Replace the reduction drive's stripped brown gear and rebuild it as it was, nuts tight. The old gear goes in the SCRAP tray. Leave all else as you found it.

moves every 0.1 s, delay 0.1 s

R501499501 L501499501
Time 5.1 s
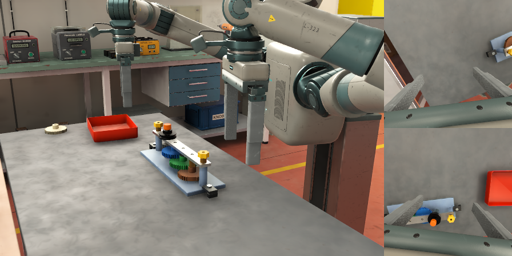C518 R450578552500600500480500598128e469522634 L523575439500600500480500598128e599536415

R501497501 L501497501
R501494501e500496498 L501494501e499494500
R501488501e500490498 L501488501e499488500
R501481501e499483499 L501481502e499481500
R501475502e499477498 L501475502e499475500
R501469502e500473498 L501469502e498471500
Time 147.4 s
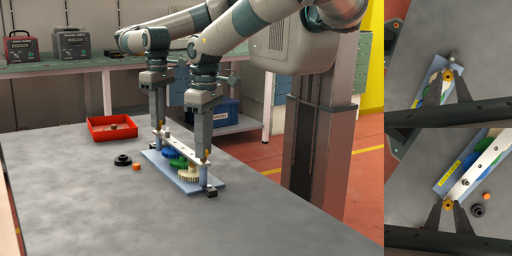C518 R473601563500600500450500413027e443542642 L507600498500600501455500411027e555491441

hold
hold
hold
R501499501500500500510 L501499501500500500510
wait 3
R500500500500496500500 L500499500499496500500
R500500500499481500500 L501500500499480500500
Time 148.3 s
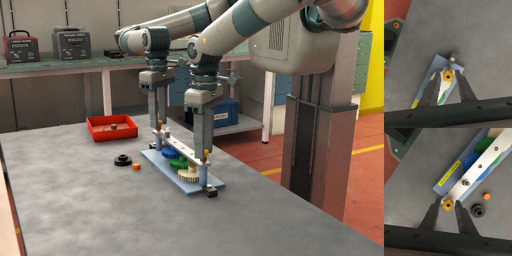C518 R473601563500600500450500413037e443542642 L507600498500600501455501411037e555491441

R501501501499463500500 L501500500499462500500
R501500501500446500500 L501500501500445500500e500506499
R501500501500435500500 L501499501500434500500
R500499500500430500500 L501499501500429500500
R501499501500427500500e496484499 L501499500500427500500e501507498
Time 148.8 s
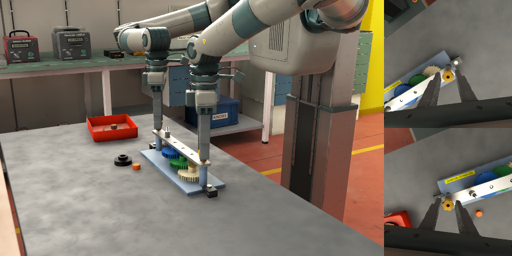C518 R473601563500600500510500401037e442539642 L507601498500600500517500401037e555493441

R501498501500427500500 L501499500500427501500
R501498501500426500500 L501499500500426501500
R501499501500426500500 L501499501500426501500e502507498
R500499500500426500500 L501499501500426500500
R500499501500426500500e497485499 L501500501500427500500
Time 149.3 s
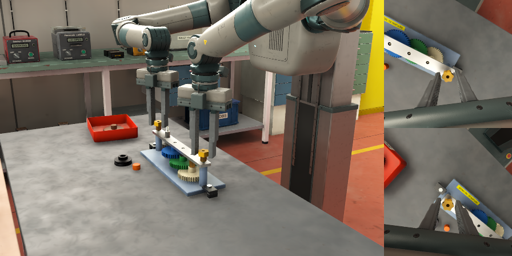C518 R473601563500600500591500459037e441533641 L507600498499600500594500465037e557496440

R500499501500427500500 L501500501500426500500
R501499501500427500500 L501499501500426500500e500506499
R501499501500426500500 L501499501500426500500
R501499501500426500500 L501499501500427501500
R501499501500426500500 L500499501500427501500e502507498
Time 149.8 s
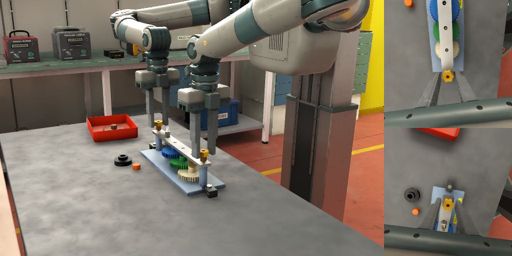C518 R473601563499600500582500558037e439528641 L507600498500600500577500563037e557499439

R501499500500426500500 L500499501500426501500
R501499500500426500500e498487496 L501499501500426500500e500506498
R501499501500426500500 L501499501501426500500
R500498501500427500500 L501499501501426500500e500507500
R501499501501427500500 L501499501500426500500
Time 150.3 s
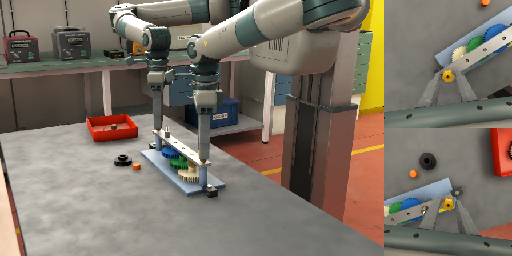C518 R473601563500600500491500600037e439523640 L507600498500600500484500599037e558502438

R501499501501427500500 L500499501500427501500
R501499501500426500500 L501499501500427501500e502507499
R500499501500427500500 L501499501500428501500
R500498501500432500500e499488498 L501499501500432500500
R500498501500442500500 L500499501500441500500
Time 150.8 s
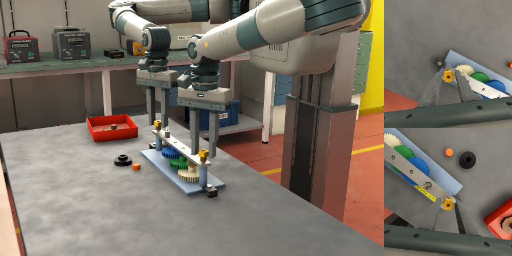C518 R473601563500600500410500543037e438519639 L507600498500600500407500537037e559504438

R501499501500461500500 L501499501500460500500
hold
L501499501
hold
hold
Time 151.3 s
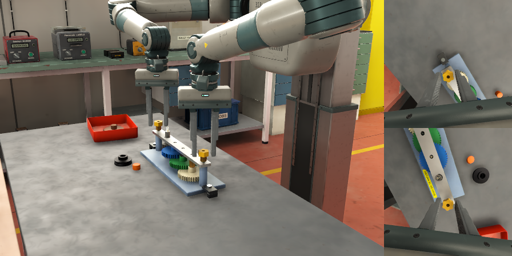C518 R473601563500600500400500501037e438516639 L507600498500600500400500493037e559506437

R501499501500500500463 L500499501500500500463
hold
hold
L501499501
hold
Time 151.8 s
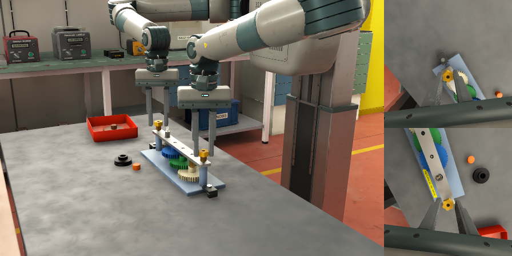C518 R473601563500600500400500501037e438516639 L507600498500600500400500493027e559506438

R500500501
hold
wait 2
R501500501500509501500 L501499501500511500500
R501500501500524501500 L501499501500529500500e498495501
R501500501500542500500 L501499501500547500500
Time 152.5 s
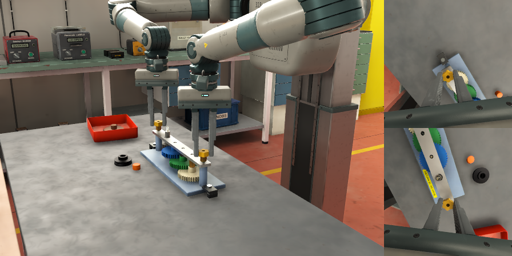C518 R473600563500600500400500502027e438516639 L507600498500600500400500496027e559506437

R501500501500556500500 L501499501500561500500
R501500501500564500500 L501499501500568500500e497494502
R501500501500568500500 L501499501500572500500
R501500501500569500500 L501499501500573500500
R501500501500569500500e501510500 L501499501500574500500e497493502
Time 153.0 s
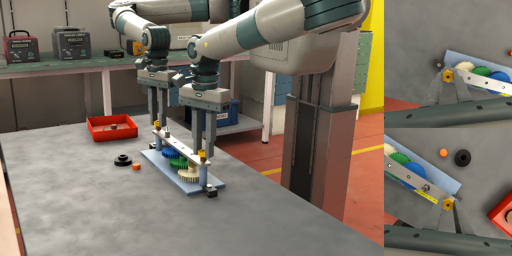C518 R473601563500600500428500569027e438519639 L507600498500600500428500570027e559504438

R501500501500569500500 L501499500499574500500
R501500501500570500500 L501499500499574499500
R501500501500570500500 L501499500499574499500e496493502
R501500501500570500500 L501499500499574500500
R501500501500570500500 L501499500499574500500e494491504
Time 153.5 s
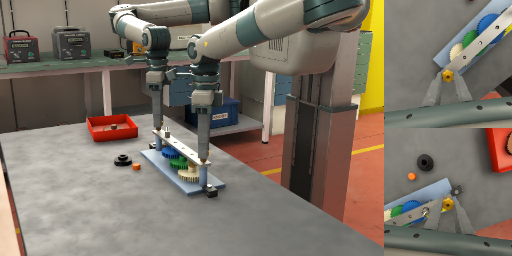C518 R473601563500600500518500598027e439523640 L507600498500600500524500597027e558501438

R501500501500570500500 L501499500499573500500
R501500501500569500500e502511500 L501499500499573500500
R501500501500569500500 L501499500499574500500
R501500501500569500500 L501499500499574500500e496493503
R501500501500570500500 L501499500499574500500
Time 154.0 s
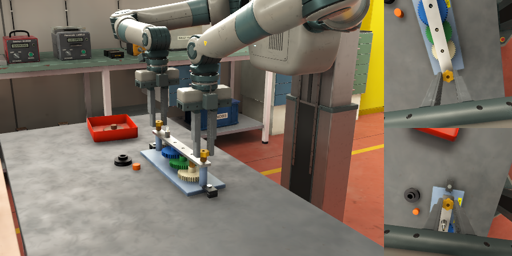C518 R473601563500600500592500539027e440528641 L507601498500600501596500528027e557498439

R501500501500570500500e502511502 L501499500499574500500e495492504
R501500501500570500500 L501499500499574500500
R501500501500570500500 L501499500499574500500
R501500501500570500500 L501499500499574501500e495493504
R501500501500570500500 L501499500499573501500
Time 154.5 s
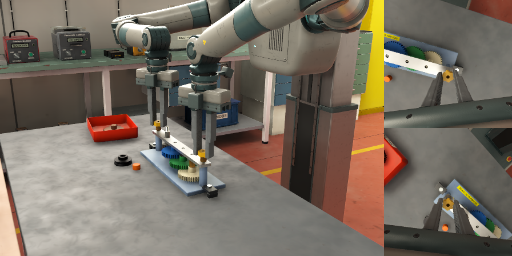C518 R473601563500600500583500445027e440533641 L507601498500600501572500431027e556495440

R501500501500569500500 L501499500499573501500
R501500501500569500500 L501499500499570500500
R501500501500569500500e504513501 L501499500499565500500e495494505
R501500501500566500500 L501499501499550500500
R501500501500559500500 L501499500499530500500
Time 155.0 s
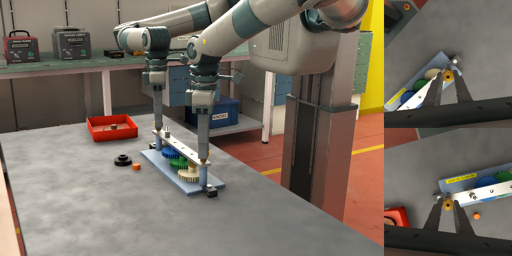C518 R473601563500600500500500400027e442539642 L507601498500600500480500402027e555493441

R501500501500544500500
R501500501500526500500
hold
hold
hold
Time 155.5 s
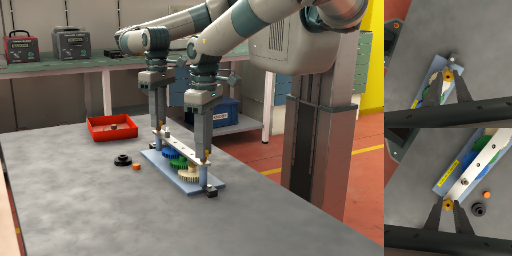C518 R473601563500600500445500416027e443542642 L507601498500600500455500411027e555492441

hold
R501500501500500501510 L501499500499500500510
hold
hold
hold
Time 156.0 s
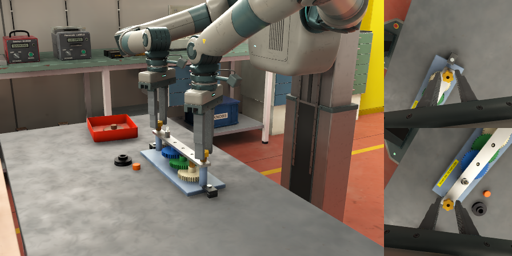C518 R473601563499600500445500417037e443543642 L507601498500600500455500411037e555492441

R500499501500496500500 L500499501500495500500
R500499501500480500500 L500499501500480501500
R500499501500462500500 L501499501500462501500
R501499500500445500500 L501499501500446501500e502505498
R501499500500435500500 L501499501500435500500
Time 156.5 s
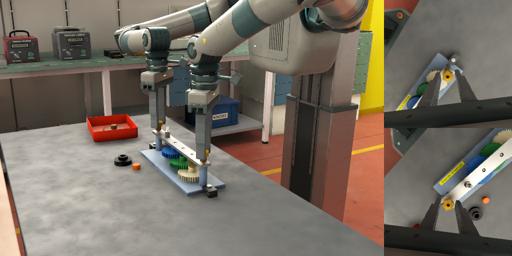C518 R473601563500600500468500405037e443542642 L507601498500600500479500402037e555492441

R501498500500430500500e496484498 L501499501501430500500
R501499501500428500500 L501499501501427500500
R501499501500427500500 L501499501500426501500e501507498
R501499501500426500500 L501500501500426500500
R500499501500426500500 L501499501500426500500e499506500
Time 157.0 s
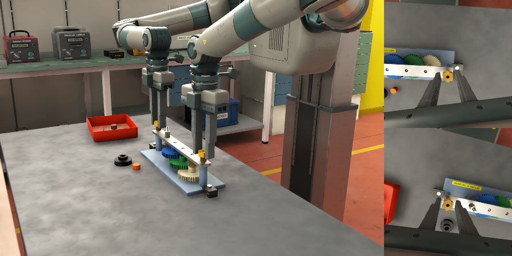C518 R473601563500600500562500421037e441536641 L507600498500600500571500429037e556495440

R500499501500426500500 L501500501500426500500
R501499501500426500500 L501499501500427500500
R501499501500426500500e497485498 L501499501500427501500e501507499
R501499501500426500500 L500499501500427501500
R501499501500427500500 L501499501500426500500
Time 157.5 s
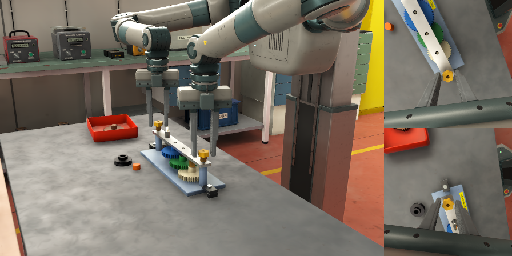C518 R473601563500600500599500514037e440530641 L507600498500600500597500526037e557498439

R501499501500427500500 L501499501500426500500e500507499
R500499500500427500500 L501499500500426500500
R500499500500426500500 L500499500500426500500
R501500501501426500500 L501500501500426501500e502507498
R501499501500426500500 L501500501500426501500
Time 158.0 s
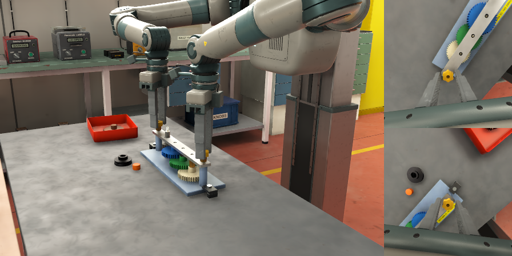C518 R473601563500600500538500593037e439525641 L507600498500600500526500597037e558501439

R501499501500426500500e499487496 L501499501500426501500
R501499501500426500500 L501499501501426500500
R501499501500426500500 L500499501501427500500e501506499
R500499501500427500500 L501500501501427500500
R500499501500428500500 L501499501500428500500
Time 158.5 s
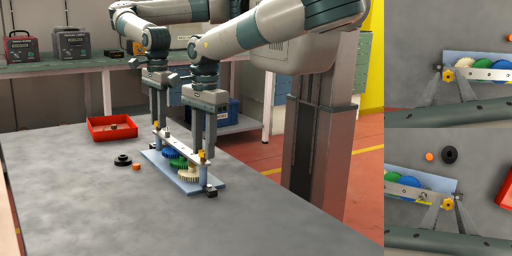C518 R473601563500600500438500579037e439520640 L507601498500600500430500571037e559504438

R500499501500433501500 L501499501500432500500e500507500
R501499500500441501500 L500499501500441501500
R501500501500461501500 L501499501500461501500
R501500501500479500500 L501499501
L501499501500492500500
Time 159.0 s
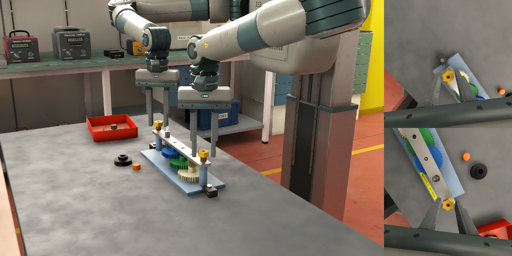C518 R473601563500600500400500510037e438517639 L507601498500600500400500498037e560506437

hold
hold
hold
R501499500500500500463 L500499501500501500463
hold
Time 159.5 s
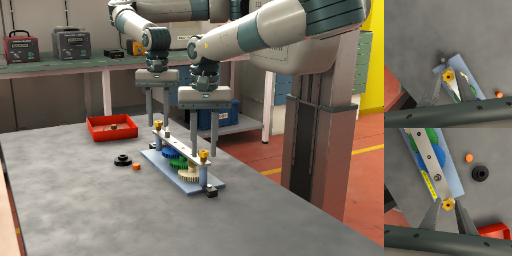C518 R473601563500600500400500506032e438517639 L507601498500600500400500494037e560506437

hold
hold
hold
R501499501500511500500e500499499 L501499501500511500500
R501499501500528500500 L501499501500528500500
R501499501500547500500 L501499501500547500500e498495501
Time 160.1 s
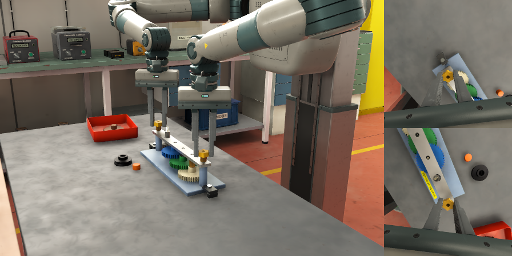C518 R473601563500600500401500512027e438517639 L507601498500600500400500500027e560506437

R501499501500561500500 L501499501500561500500
R501499501500568500500 L501499501499568500500e497492501
R501499501500572500500 L501499501499572500500
R501499500500573500500 L501499501499573500500e496492502
R501499500500574500500 L501499500499574500500
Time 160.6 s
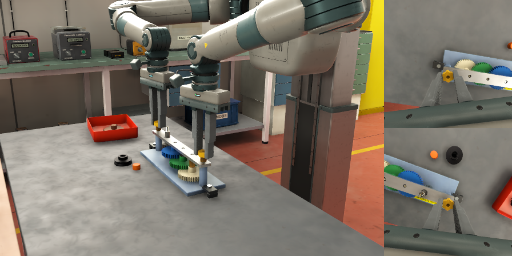C518 R473601563500600500445500584027e439520639 L507601498500600500436500577027e559504438

R501499500499574500500e501510502 L501499500499574500500e495491503
R501499500499574500500 L501499500499574500500
R501499500500574500500 L501499500499574500500
R501499500500574500500 L501499501499574500500e495493503
R501499500500574500500 L501499500499574500500
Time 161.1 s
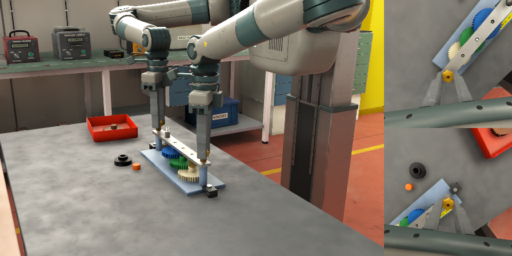C518 R473601563500600500545500589027e439524640 L507601498500600500535500594027e558501438

R501499501499573500500 L501499500499573500500
R501499501499573500500e502512502 L501499500499573500500e495492503
R500499501500573500500 L501499500499574500500
R500499501500574500500 L501499500499574500500
R500499501500574500500 L501499500499574500500e495493503
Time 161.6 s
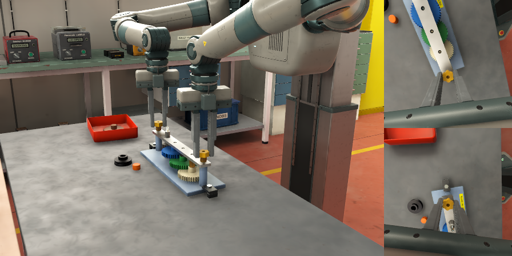C518 R473601563500600500600500506027e440529641 L507601498500600501599500517027e557498439

R500499501500574500500 L501499500499574500500
R500499501500574500500 L501499500499574500500
R500499501500574500500 L501499500499574500500e496492503
R501499501500574500500e503513500 L501499500499573500500
R501499501500574500500 L501499500499573500500
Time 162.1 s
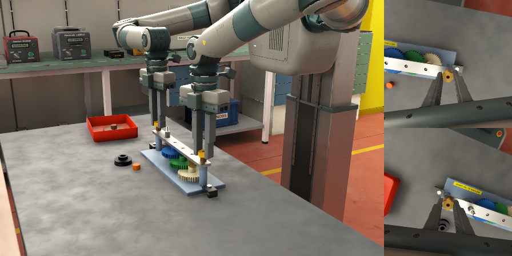C518 R473601563500600500555500416027e441536642 L507601498500600500564500423027e556495440

R501499501500574500500 L501499500500573500500
R501499501500570500500 L501499500500571500500e496493503
R501499501500564500500 L501499500500566500500
R501499501500549500500 L501499500500550500500
R501499501500529500500 L501499500500530500500
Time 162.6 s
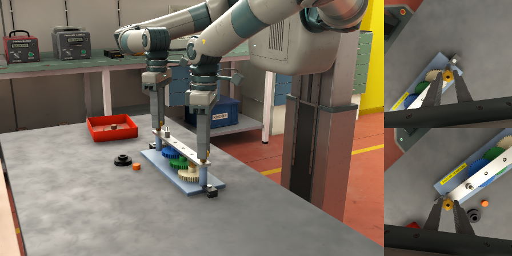C518 R473601563500600500461500408027e443541642 L507601498500600500471500404027e555492441

hold
hold
hold
hold
R501499501500500500510 L501499500500499500510
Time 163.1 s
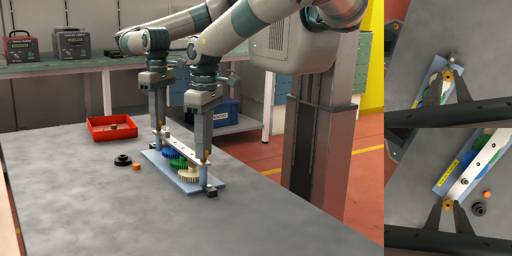C518 R473601563500600500445500416027e443543642 L507601498500600500454500411027e554492441

hold
hold
hold
hold
hold
